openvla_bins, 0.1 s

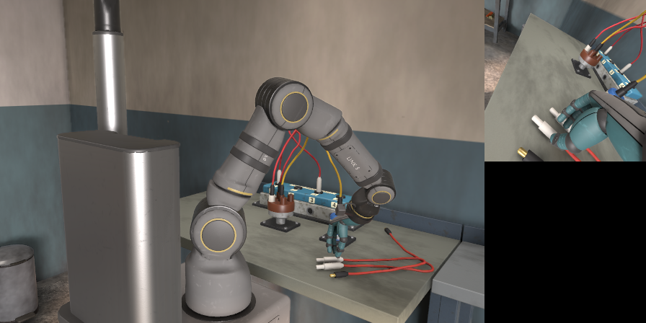R 231 223 1004, -17 98 10, -24 -14 96, 19, tips 12 24 105, 18 55 105, 3 55 106. Base. Camera 463, 1 -98 -19

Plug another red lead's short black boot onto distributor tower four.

128 126 128 124 139 131 86 128 128 128 128 128 128 128 128 128 128 128 128
